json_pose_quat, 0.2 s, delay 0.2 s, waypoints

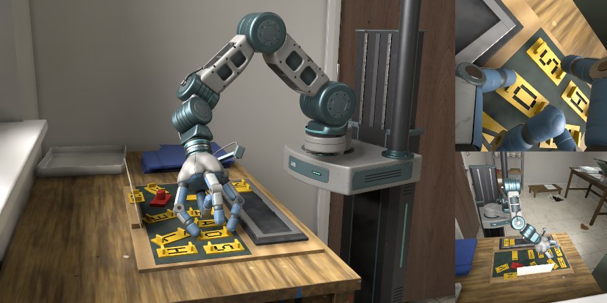R 600 281 29, 12 62 -78, 98 -20 0, 54, tips 0 -39 158, 62 0 158, 0 35 158, 24 0 98. Camera 1048 1141 425, -48 -85 -24, -87 49 1
{"arm": {"position": [0.600, 0.281, 0.029], "rotation": [0.211, -0.729, -0.597, -0.258], "gripper": 0.054, "thumb": [0.000, -0.039, 0.158], "index": [0.062, 0.000, 0.158], "middle": [0.000, 0.035, 0.158], "ring": [0.024, 0.000, 0.098]}}

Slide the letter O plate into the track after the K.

{"arm": {"position": [0.600, 0.282, 0.032], "gripper": 0.039, "thumb": [0.000, -0.026, 0.153], "middle": [0.000, 0.017, 0.151], "ring": [0.023, 0.000, 0.099]}}
